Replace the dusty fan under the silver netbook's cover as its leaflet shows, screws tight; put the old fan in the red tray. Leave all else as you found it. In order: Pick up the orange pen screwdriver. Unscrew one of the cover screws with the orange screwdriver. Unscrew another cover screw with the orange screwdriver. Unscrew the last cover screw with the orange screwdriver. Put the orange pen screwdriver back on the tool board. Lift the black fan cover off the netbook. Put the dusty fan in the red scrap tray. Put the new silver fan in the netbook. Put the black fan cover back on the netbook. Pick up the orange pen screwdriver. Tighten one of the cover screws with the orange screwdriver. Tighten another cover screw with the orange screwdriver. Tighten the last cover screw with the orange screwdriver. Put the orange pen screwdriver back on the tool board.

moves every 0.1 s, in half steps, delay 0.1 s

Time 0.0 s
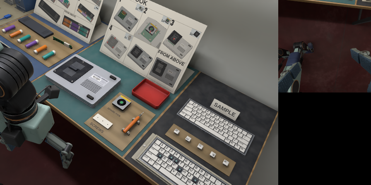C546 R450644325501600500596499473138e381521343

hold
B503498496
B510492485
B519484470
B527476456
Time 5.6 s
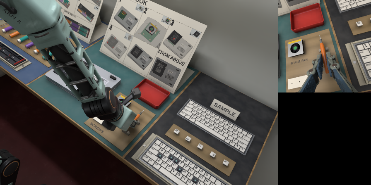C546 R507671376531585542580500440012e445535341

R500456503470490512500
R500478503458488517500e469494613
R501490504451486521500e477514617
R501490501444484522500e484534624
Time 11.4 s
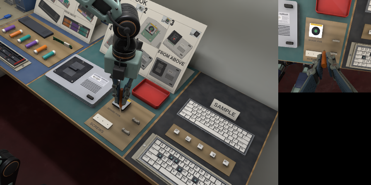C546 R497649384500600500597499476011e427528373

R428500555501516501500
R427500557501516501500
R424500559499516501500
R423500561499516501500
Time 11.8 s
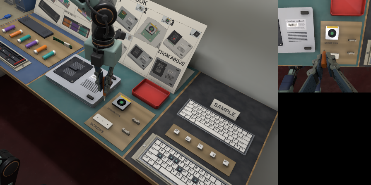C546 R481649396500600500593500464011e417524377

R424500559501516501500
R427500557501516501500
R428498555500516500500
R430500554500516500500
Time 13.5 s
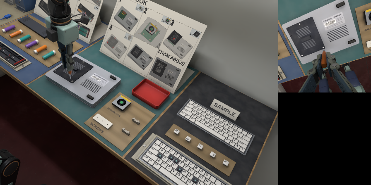C546 R447652424500600500569500428011e396522386

R500504508499608499500
R500502503500608500500e469516531
R500502503501610499500
R501504504500610497500
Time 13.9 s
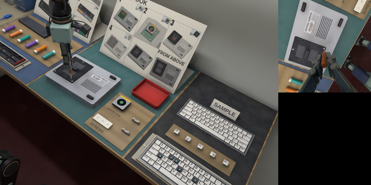C546 R447653426500600499494499400011e390525393

R503504503499608499500
R504504504500608500500
R503504503500610500500
R504502502499608499500
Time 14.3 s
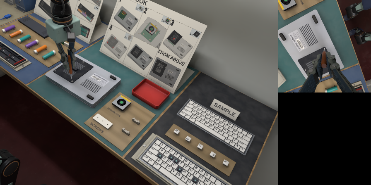C546 R447654427500600500421500438011e384530400

R504502502499610499500e469532534
R503504500500608500500
R503504500500600500500
R503502500500562500500
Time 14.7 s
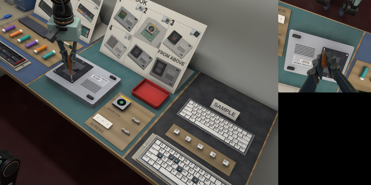C546 R448655427500600500401500516011e378536407

R503500500500522500500
hold
R499500499
hold
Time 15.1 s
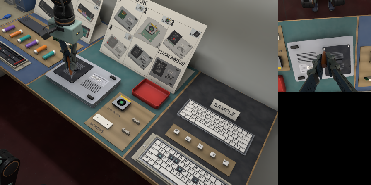C546 R448655427499600500410500543011e376538409

R500504500
R501508499
R501510499
R499510499
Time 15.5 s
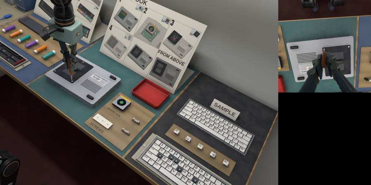C546 R448656427499600500409500542011e377539409

R500506500
hold
hold
R497506500501452499500
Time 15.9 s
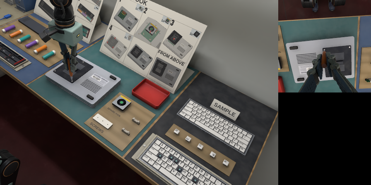C546 R448657427499600500409500542011e377539409

R496508498501402499500e518476478
R494508497500382500500
R494508497501382501500
R497508497500380503500
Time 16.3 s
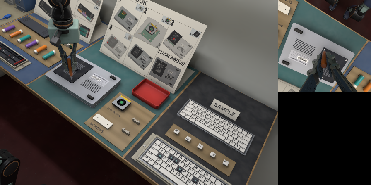C546 R448657427501600500403501475011e380535405

R497508497500380503500
R497508497499382501500
R496508496501380501500e532484476
R499508496500380503500
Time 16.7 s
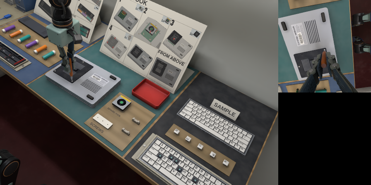C546 R447657426501600500459500409011e388529398

R499508496500382503500
R499508496499380501500
R499508496500380503500
R500508497500380503500
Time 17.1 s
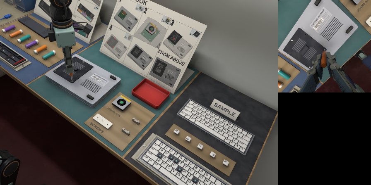C546 R447657426501600500545500411011e394525392

R502508496500380503500
R500508497499380501500
R501508499499382501500
R501508499500382503500e527498486
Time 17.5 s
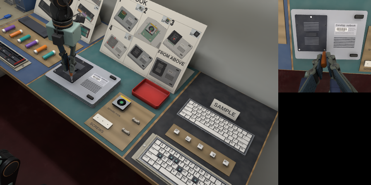C546 R447657426501600499598499480011e401523387

R503508497500380503500
R501508499501380501500
R501508501500380500500
R501508501500380500500
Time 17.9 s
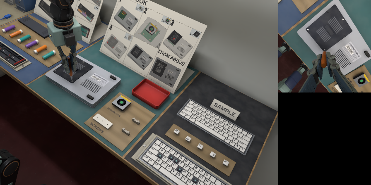C546 R448657426501600500577500564011e407522383

R501508501500380503500
R501508501500380503500
R500508503501382501500
R499508501501380501500e523504487
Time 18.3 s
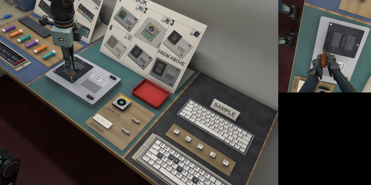C546 R448657426501600499499501600011e413523378

R497508503501388501500e522504488
R499508501500430500500e516504491
hold
hold
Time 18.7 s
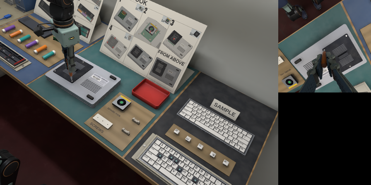C546 R448657427501600500439501579011e417523375

hold
R500496500499500501500
R500488500498508504500
R501488499500548503500
R503494497500594500500
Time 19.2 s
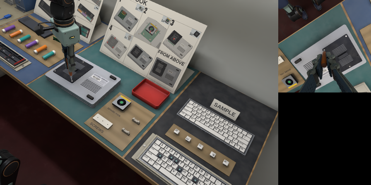C546 R448656427500600499441500580011e417523374

R501500499499612499500
R500500497499616499500
R499500496499618499500
R497500497499618499500
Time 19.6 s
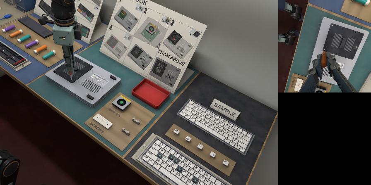C546 R448655426499600500514500599011e413522377

R497500497499618499500
R497500497499618499500e469500520
R497500497501616499500
R497502500500616497500
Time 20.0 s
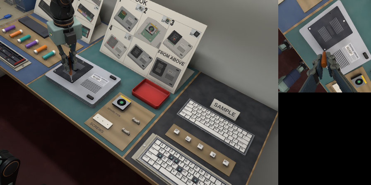C546 R448655425500600500587500550011e407522381

R497502500499618499500
R496500501500616500500
R497500503500618500500e469506526
R499500501500618500500
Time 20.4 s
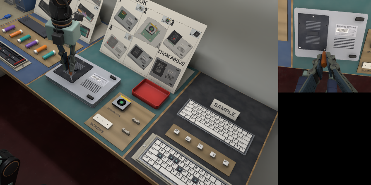C546 R447655425501600501594500465011e401522385

R498502504499618499500
R499500501499616499500
R500500503499616499500
R500500503500618500500
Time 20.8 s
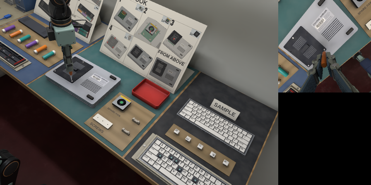C546 R447655426501600500531499405011e394524390

R501502504501620499500e465518533
R501502504500618497500
R500500503499616499500
R501500501500618500500
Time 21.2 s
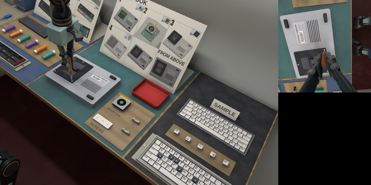C546 R447655426501600500454500411011e387528397

R504500502500618500500
R504502502499616499500
R503502500499616499500e468534533
R501500499500608500500
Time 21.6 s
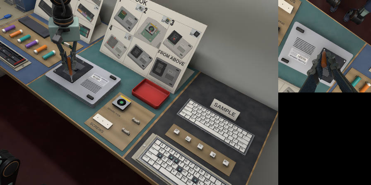C546 R448655427500600499400500491011e381533404

R501500499500568500500
hold
hold
R500500500500500500500
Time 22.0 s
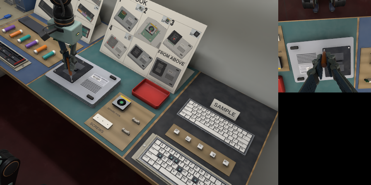C546 R448656427500600499409500542011e377538408

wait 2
R501502499
R501506499499502501500
R500510500
R500512503500492500500
R499510501500450500500
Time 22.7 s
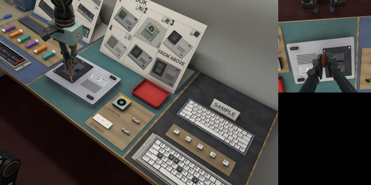C546 R448656427499600498410500543011e378539409

R497510500500406500500
R496510498500384500500e522472474
R496508498501382501500e527474473
R496508498500382503500
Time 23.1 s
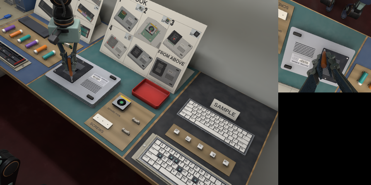C546 R448657427500600498400500497011e381534405

R497510497500380503500
R496510496501380501500
R497510494501380501500
R499510496500380503500
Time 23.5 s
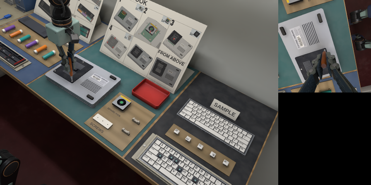C546 R447657427502600499440500420011e387528397

R499510496499382501500
R499510496499380501500
R500510497499380501500e533492480
R502510496500380503500e533494480
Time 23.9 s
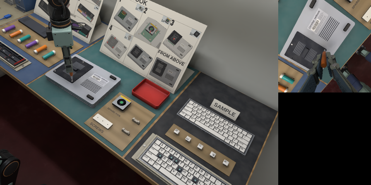C546 R447656426503600500535499406011e395524390

R502510496500380503500
R503510497499380501500
R503510497499380501500
R503510497500380500500
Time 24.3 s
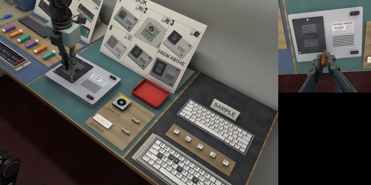C546 R447656425501600502595500469011e402523385

R501508499500380500500
R503508500499380501500
R501508501499382501500
R501508501501380501500
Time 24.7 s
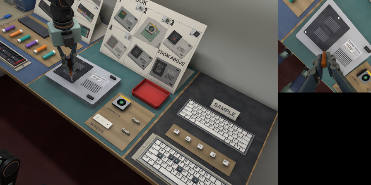C546 R448656426500600501584500555011e409522380

R501508501501380501500e527506488
R500508503500380500500
R498508504500380500500
R498508504501380501500
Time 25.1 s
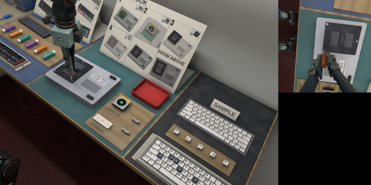C546 R449656426499600500510500599011e414523377

R499506501500388503500
R499498501500430500500
R499488499500482500500
R499488499500544500500
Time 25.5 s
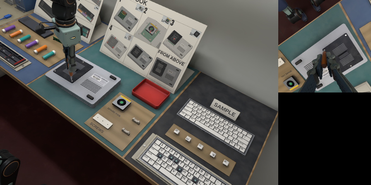C546 R448656427499600499440500580011e419524374

R500494497500594500500
R500500497500614500500
R500500497499616499500
R500500497499618499500e469496520
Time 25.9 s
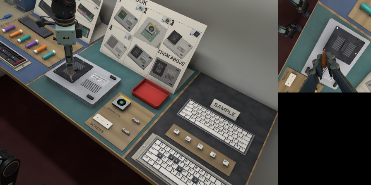C546 R448655426498600500493500600011e415522375

R499500499499618499500
R497500497499616499500
R497502497499616499500
R499502499499616499500
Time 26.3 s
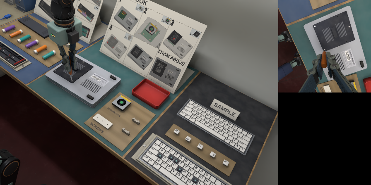C546 R448655425499600501573500568011e409522379

R497500500499616499500
R497500500501618499500
R497500500501618499500e467502523
R496500501500616500500
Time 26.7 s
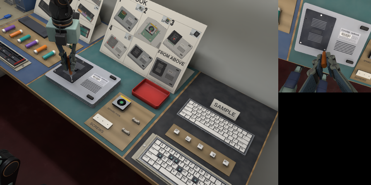C546 R448655425501600502599500486011e404521382

R494502503497616500500
R499502501499618499500
R500500503499618499500
R500500503500616500500
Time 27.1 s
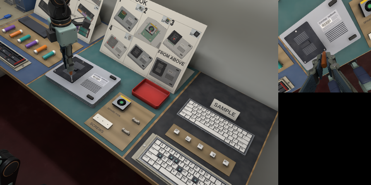C546 R447655426502600500551500414011e396523388

R501500504500618497500
R501502504500618497500
R500500503500618500500e466522534
R501500501500618500500
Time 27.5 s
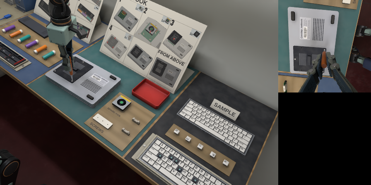C546 R447655426502600499465500406011e390526394

R503500503499616499500
R504502502499616499500
R503502500500618500500
R503500500500618500500
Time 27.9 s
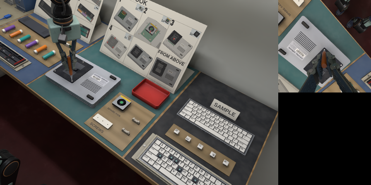C546 R448655427501600498405500469011e383531401

R503500500499610499500
R503500500499568499500
hold
hold
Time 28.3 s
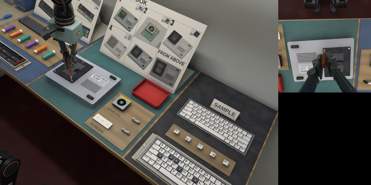C546 R448655427499600498409500541011e379536407

R499502499500500500500
hold
R500504500501500499500
R500506500
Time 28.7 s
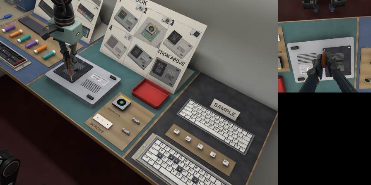C546 R448655427499600498409500542011e379536407

R500510500503500500500
R500510500503492500500
R497508500500452500500e510494493
R497510500500406500500e520484484
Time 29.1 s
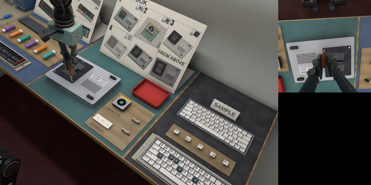C546 R448656427500600500408500540011e379536406

R497510500500386500500
R496510498501382501500
R496508498500380503500
R496510498500380503500
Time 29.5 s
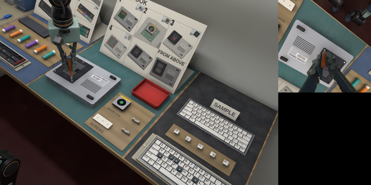C546 R448656427501600500407501464011e384531401

R497510497500380503500
R497510497501380501500
R499510496500382503500
R499508496500380503500
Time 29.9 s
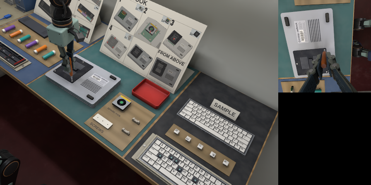C546 R447656426501600500469500405011e391526394

R499508496500380503500e531492480
R499510496501380501500
R500508497499380501500
R503508497499380501500
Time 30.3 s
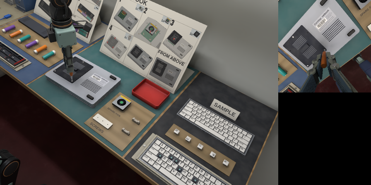C546 R447656426501600500555500416011e398524389

R503508497500380503500
R503508497500380503500
R503510500499380501500
R503510500500380500500
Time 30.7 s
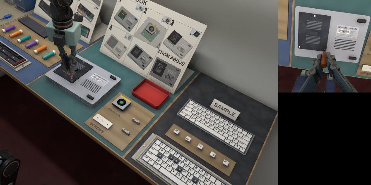C546 R448656425500600500600500491011e405522384

R503508500501380501500
R503508500499380501500
R501508501499380501500e525504488
R501508501500380500500e525504488
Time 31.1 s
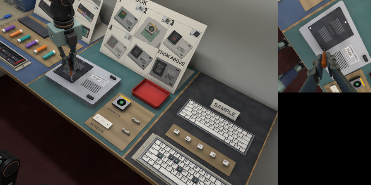C546 R448656426500600500570500572011e411522379

R501508501501382501500e527504486
R501508501501382501500
R500508503501380501500
R499506501500388500500
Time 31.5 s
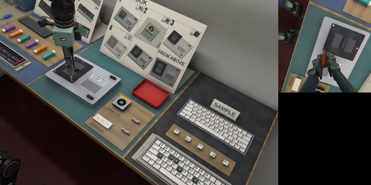C546 R448656426500600500488500599011e416523376

R499498501500430500500
R500488500500482500500
R501488499500544500500
R500494497500594500500
